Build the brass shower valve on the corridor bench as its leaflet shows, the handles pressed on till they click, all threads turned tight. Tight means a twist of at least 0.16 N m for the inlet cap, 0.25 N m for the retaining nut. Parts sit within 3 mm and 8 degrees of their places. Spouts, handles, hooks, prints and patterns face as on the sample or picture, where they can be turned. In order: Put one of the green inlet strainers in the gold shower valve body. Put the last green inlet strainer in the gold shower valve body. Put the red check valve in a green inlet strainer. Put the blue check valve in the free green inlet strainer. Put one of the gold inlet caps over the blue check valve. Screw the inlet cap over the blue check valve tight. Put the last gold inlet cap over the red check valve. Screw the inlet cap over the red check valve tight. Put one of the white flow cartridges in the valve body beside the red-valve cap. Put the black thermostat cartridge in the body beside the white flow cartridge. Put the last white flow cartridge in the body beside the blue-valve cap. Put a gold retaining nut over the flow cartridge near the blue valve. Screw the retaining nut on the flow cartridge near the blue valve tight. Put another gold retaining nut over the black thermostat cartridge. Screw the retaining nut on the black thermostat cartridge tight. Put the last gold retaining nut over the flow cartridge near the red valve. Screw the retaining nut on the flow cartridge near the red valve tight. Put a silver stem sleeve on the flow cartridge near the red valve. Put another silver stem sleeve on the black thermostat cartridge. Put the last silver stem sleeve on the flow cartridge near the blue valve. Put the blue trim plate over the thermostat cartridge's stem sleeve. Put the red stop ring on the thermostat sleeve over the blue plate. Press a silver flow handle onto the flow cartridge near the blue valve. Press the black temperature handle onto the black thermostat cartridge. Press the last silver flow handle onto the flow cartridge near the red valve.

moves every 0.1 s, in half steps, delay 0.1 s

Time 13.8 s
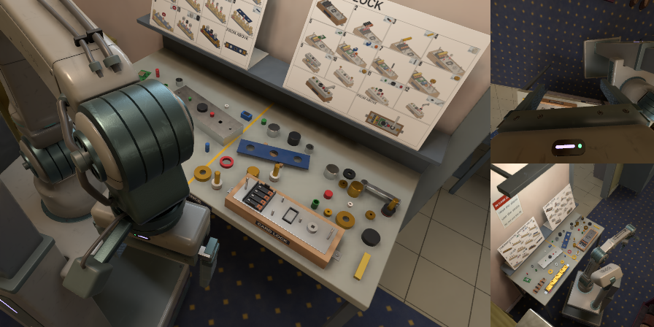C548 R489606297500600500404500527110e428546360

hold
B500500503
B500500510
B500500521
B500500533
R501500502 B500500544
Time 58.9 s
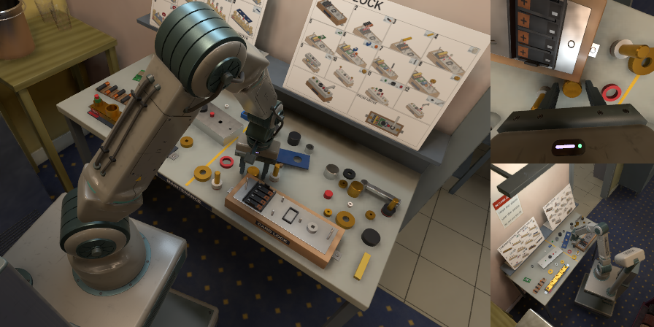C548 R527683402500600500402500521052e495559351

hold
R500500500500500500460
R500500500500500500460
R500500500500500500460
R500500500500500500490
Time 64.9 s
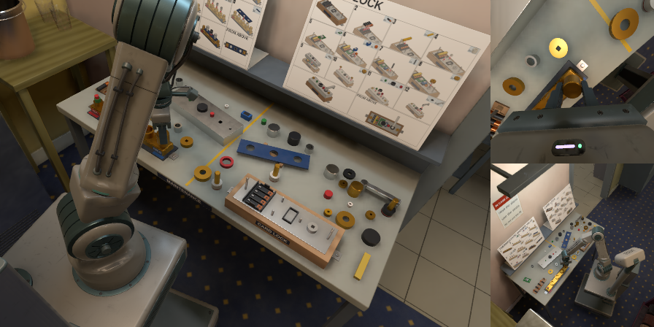C548 R460673422500600500514500401035e479554360

R498502501500622500500
R498502501500624500500
R498502501500624500500
R498502501500624500500
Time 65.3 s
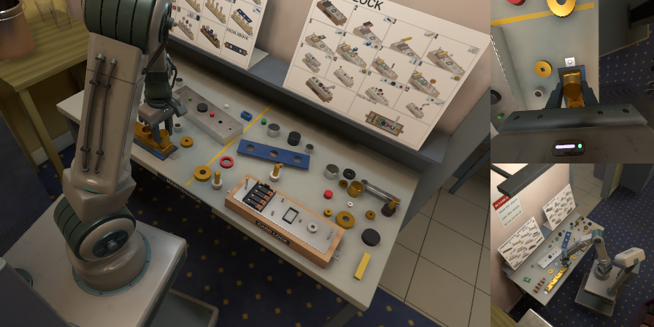C548 R460673422500600500433500426035e470552361

R498502501500624500500
R500502500500624500500
R500502500500622500500
R500502500500622500500e486498503
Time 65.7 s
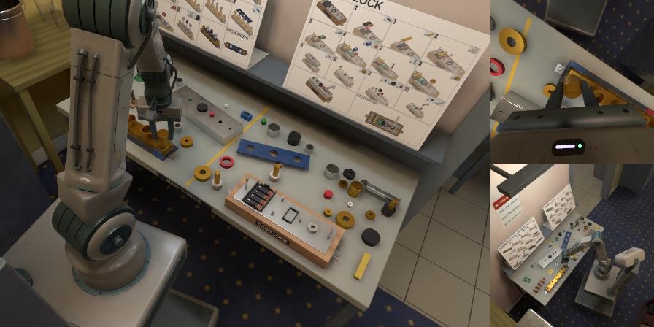C548 R460673422500600500400500504035e464551361

R500502500500624500500
R500502500500624500500
R500502500500624500500
R500502500500624500500
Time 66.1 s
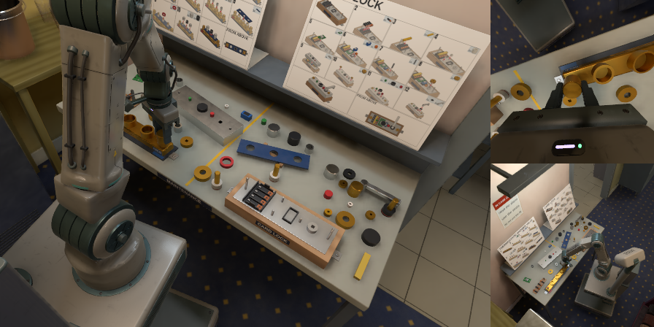C548 R460673422500600500439500579035e461550362

R500502500500624500500
R500502500500624500500
R500502500500624500500
R500502500500624500500
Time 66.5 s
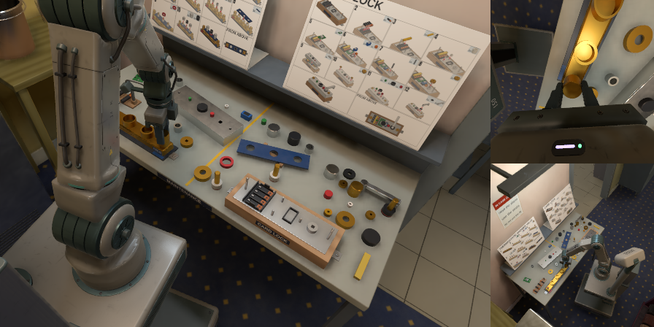C548 R460673422500600500523500597035e457550362

R500502500500624500500
R500502500500624500500
R500502500500624500500
R500502500500614500510
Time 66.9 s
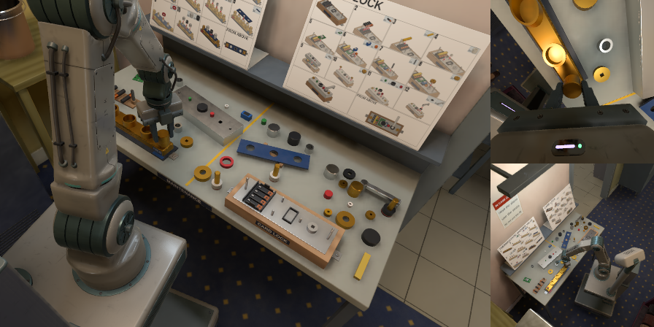C548 R460673422500600500589500545035e454550363

R500502500500574500509
R500500500500530500500e504500500
R500500500
R500500500500492500500
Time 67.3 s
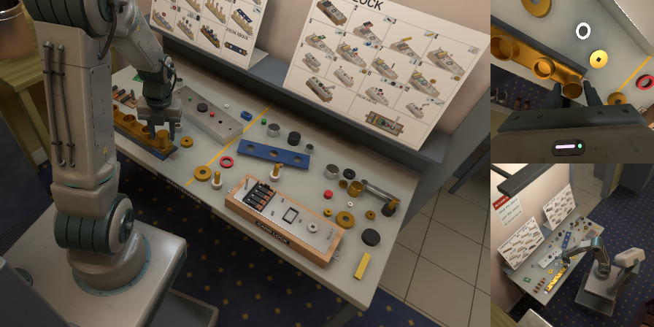C548 R460673422500600500600500502044e452550363

R500500500500450500500
R500500500500406500500
R500500500500380500500
R500500500500376500500
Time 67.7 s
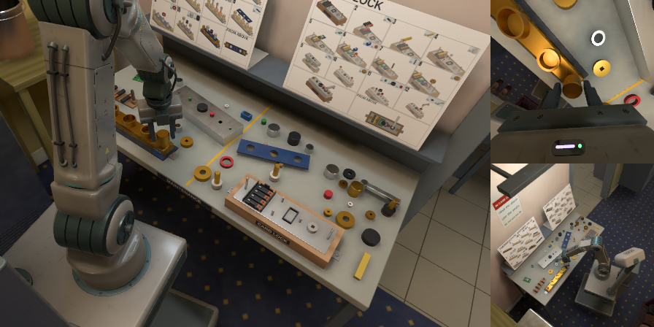C548 R460674422500600500590500544044e454550363

R500500500500376500500
R502500499500376500500
R500500500500374500500
R500500500500374500500
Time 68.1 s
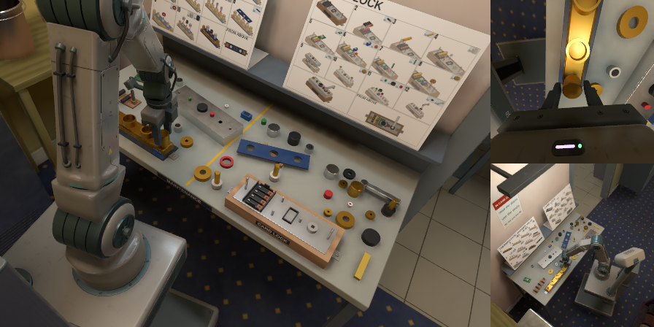C548 R460674422500600500523500597044e456550362

R500500500500376500500
R500500500500376500500
R500498500500376500500e524502498
R500498500500376500500
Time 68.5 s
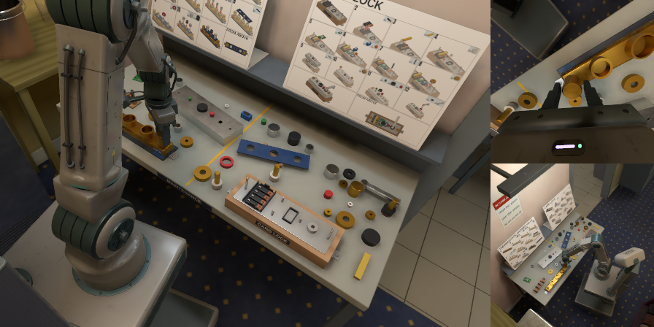C548 R460674422500600500439500579044e459550362

R502500499498376501500
R500502500498374501500
R500500500500374500500
R500498500500376500500
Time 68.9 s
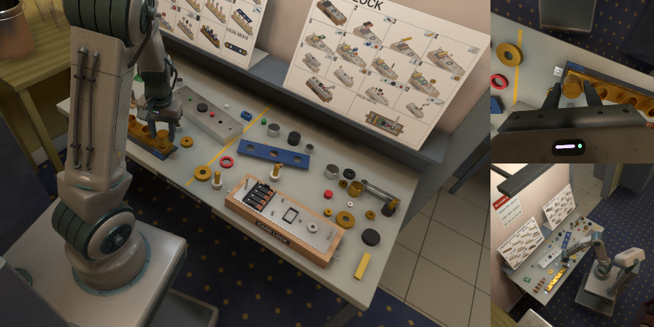C548 R460674422500600499400500502044e464551362

R500500500500376500500
R501500502500376500500e532508496
R500500500500376500500
R500500500500376500500
